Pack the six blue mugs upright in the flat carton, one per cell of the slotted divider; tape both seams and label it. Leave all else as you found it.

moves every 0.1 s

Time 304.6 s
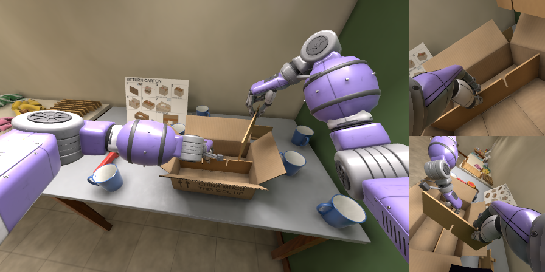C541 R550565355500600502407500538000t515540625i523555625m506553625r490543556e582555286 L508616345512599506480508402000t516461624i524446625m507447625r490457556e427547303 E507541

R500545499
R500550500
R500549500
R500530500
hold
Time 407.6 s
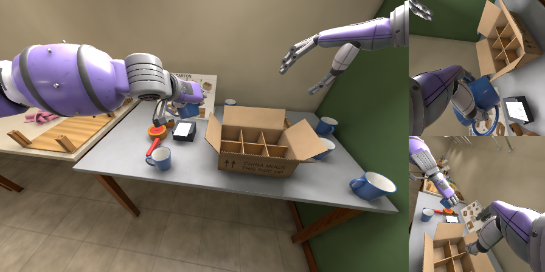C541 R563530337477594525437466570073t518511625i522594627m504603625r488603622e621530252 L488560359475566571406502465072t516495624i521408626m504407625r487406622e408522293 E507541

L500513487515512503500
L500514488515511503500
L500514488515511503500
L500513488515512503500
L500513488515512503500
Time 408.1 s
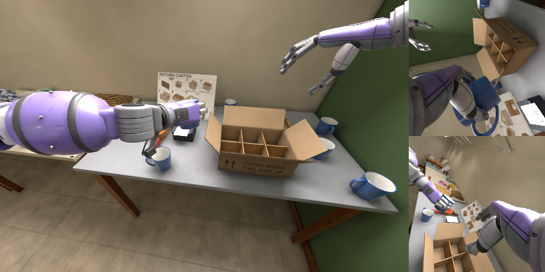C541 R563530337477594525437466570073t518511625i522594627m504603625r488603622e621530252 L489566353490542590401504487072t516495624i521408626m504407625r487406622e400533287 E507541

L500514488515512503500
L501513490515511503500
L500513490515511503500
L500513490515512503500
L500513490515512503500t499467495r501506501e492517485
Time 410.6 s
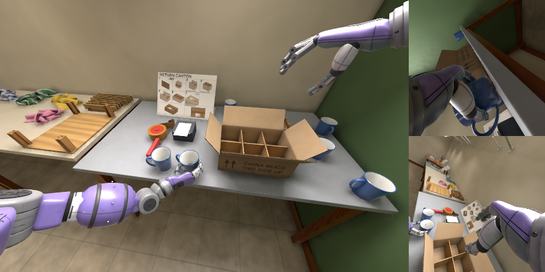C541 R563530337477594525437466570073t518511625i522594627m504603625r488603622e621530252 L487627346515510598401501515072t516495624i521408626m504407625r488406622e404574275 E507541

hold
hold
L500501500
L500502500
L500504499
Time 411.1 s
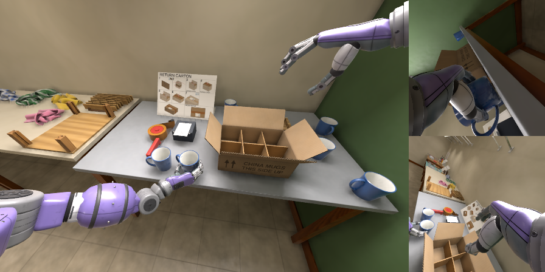C541 R563530337477594525437466570073t518511625i522594627m504603625r488603622e621530252 L487628346515510598401501515072t515495624i521409626m504407625r488406622e405575275 E507541

L500505499
L500505500
L499505500
L500499500
Lt503467496r501507501
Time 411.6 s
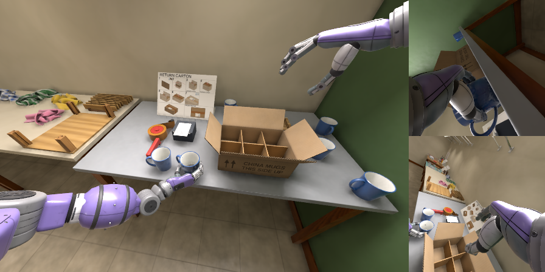C541 R563530337477594525437466570073t518511625i522594627m504603625r488603622e621530252 L487629346515510598401501515072t513495624i521409626m504407625r488405622e405575275 E507541

hold
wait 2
Lr500505500
L499500501t501475498i499514500m500509500r500504500
Lt500491500i500505500m500503500r500501500
Lt500501500i500499500m500499500r500499500
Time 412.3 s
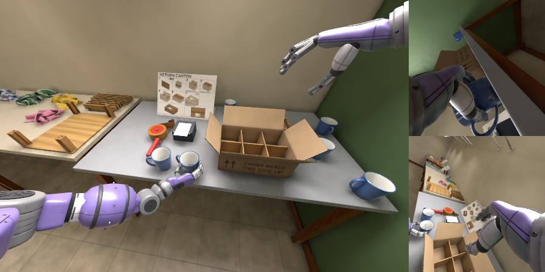C541 R563530337477594525437466570073t518511625i522594627m504603625r488603622e621530252 L487629346515510598401501515073t514496624i521408625m504407625r488405622e405575275 E507541

Lt500501500i500499500m500499500
Lt500501500i500498500m500498500r500498500
Lt500502500i500498500m500498500r500497500
Lt500506500i500494500m500494500r500494500
Lt500511500i500490500m500490500r500493500
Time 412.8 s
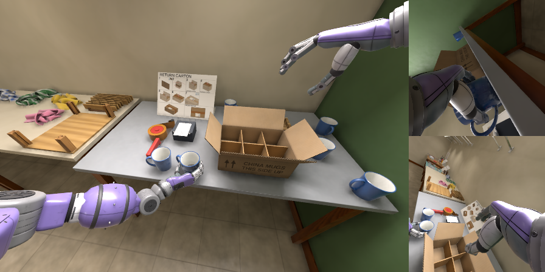C541 R563530337477594525437466570073t518511625i522594627m504603625r488603622e621530252 L487629346515510598401501515082t514500624i522404625m504402625r488401622e405575275 E507541

Lt501512499i500491499m500491500r500493500
hold
Lm500499500
Lm500501500r500499500
Lr499500500
hold
Lr500501500
Lt500499500
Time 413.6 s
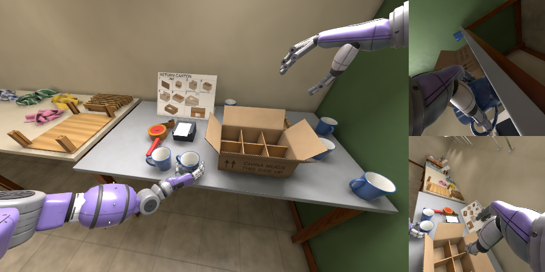C541 R563530337477594525437466570073t518511625i522594627m504603625r488603622e621530252 L487629346515510598401501515096t515512623i522395624m504395625r487394622e405575275 E507541

hold
hold
hold
hold
L500500498
L499499490
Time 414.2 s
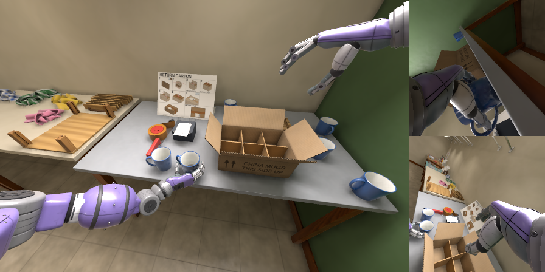C541 R563530337477594525437466570073t518511625i522594627m504603625r488603622e621530252 L487629346515510598401501515096t515511623i522395624m504395625r488394622e405575275 E507541

L497497482
L497496478
L497494479
L497483480
L497472482
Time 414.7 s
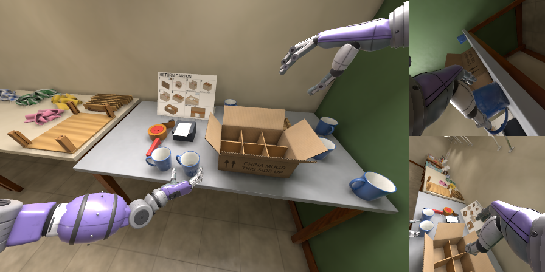C541 R563530337477594525437466570073t518511625i522594627m504603625r488603622e621530252 L485623335515510598401501515096t515511623i522395624m504395625r488394622e399573269 E507541

L498466483
L498462484
L499456492e484477495
L500450500e487474499
L501446505e488473500
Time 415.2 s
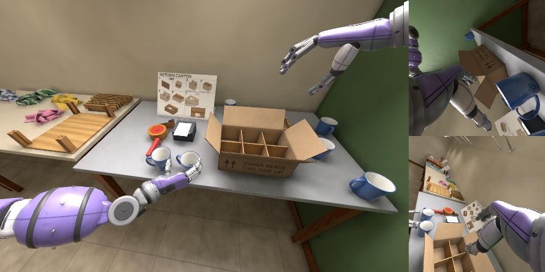C541 R563530337477594525437466570073t518511625i522594627m504603625r488603622e621530252 L484603330515510598401501515096t515511623i522395624m504395625r488394622e390562265 E507541

L501448506
L501469503
L500488501
L500499500500500499500
hold
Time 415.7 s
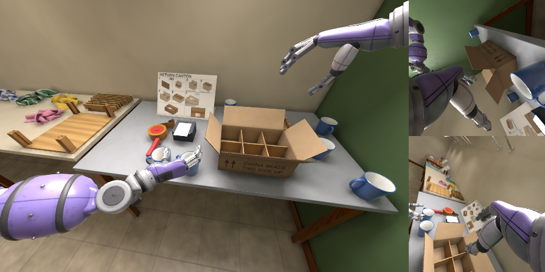C541 R563530337477594525437466570073t518511625i522594627m504603625r488603622e621530252 L484589331515510598401502515096t515511623i522395624m504395625r488394622e388555265 E507541

hold
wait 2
Rt496485499i494503499m500454482r500455489
Rt497483500i494506499m502442452r502436456
Rt498484499i495508498m502454452r503449448
Rt499489498i498508498m502486470
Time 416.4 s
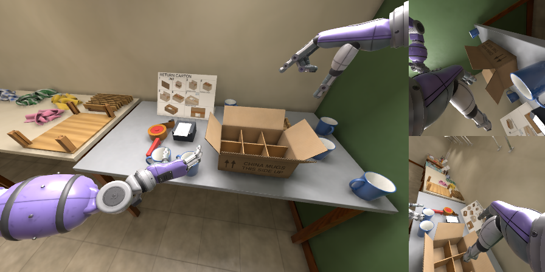C541 R563530337477594525437466570064t515496625i516600626m505549592r489545594e621530252 L484589331515510598401502515096t515511623i522395624m504395625r488394622e388555265 E507541

Rm500498491r501498486
Rr500500494
Rr500501496
hold
hold
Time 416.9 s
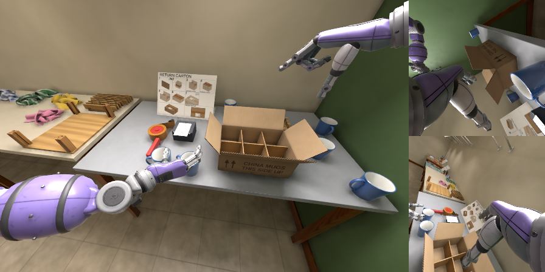C541 R563530337477594525437466570071t515488623i515604624m506544575r490540567e621530252 L484589331515510598401502515096t515511623i522395624m504395625r488394622e388555265 E507541

R521506497498506499500
R543512494496513498500
R552514491495516497500
R552514491495516497500 L500500500
R550514493495515497500
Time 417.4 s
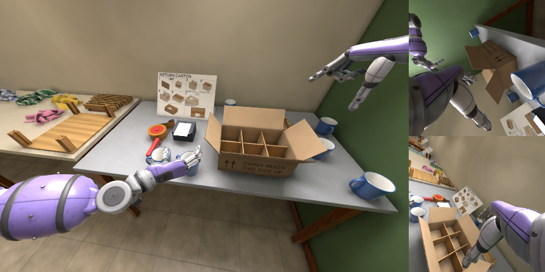C541 R586536333486596522455474585071t515488623i515604624m506544575r490540567e625531242 L484589331515510598401502515096t515511623i522395624m504395625r488394622e388555265 E507541

R551515493494515497500
R551515492494516497500
R552514492495516497500
R551513493495516497500
R551511493495516498500e502498490
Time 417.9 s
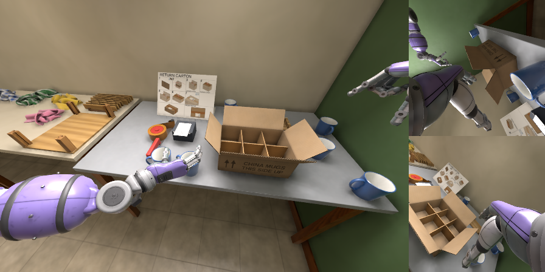C541 R614544329496599515480484597071t515488623i515604624m506544575r490540567e627531232 L484589331515510598401502515096t515511623i522395624m504395625r488394622e388555265 E507541

R549507493494517498500e502494493
R547502494494518499500e500494498
R545500494494518499500e499498505
R545502494494516499500e499499507
R546513494495512499500e499502503
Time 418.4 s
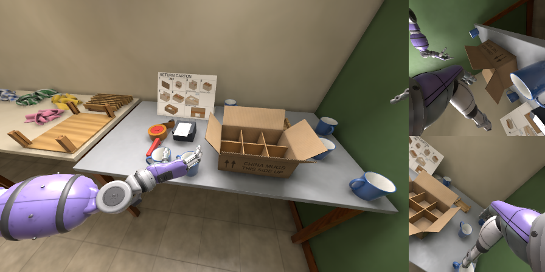C541 R640546325500600505511495599071t515488623i515604624m506544575r490540567e627530232 L484589331515510598401502515096t515511623i522395624m504395625r488394622e388555265 E507541

R545522494497508499500e500504499
R546527493498506500500e500504499
R546529493498506500500e500503503
R542531494498505500500
R535534496499504499500
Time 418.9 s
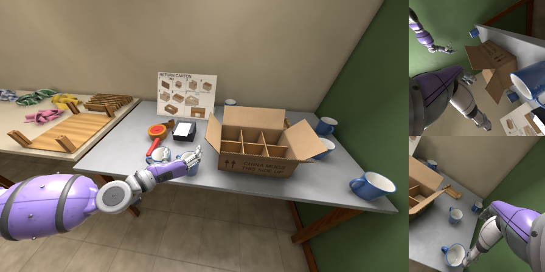C541 R661559321499600501521500598071t515488623i515604624m506544575r490540567e627531233 L484589331515510598401502515096t515511623i522395624m504395625r488394622e388555265 E507541

R525543497
R515551498500501499500
R510554498
R508549498
R505531499
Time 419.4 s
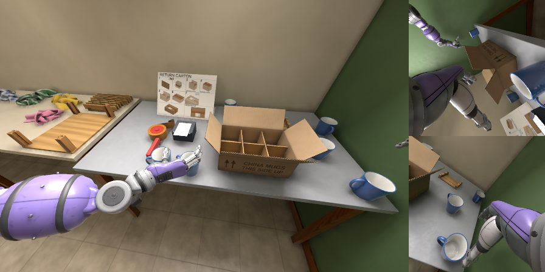C541 R670587319500600500523500597071t515488623i515604624m506544575r490540567e627538234 L484589331515510598401502515096t515511623i522395624m504395625r488394622e388555265 E507541

R502511500
L500500500
hold
hold
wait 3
R498520499
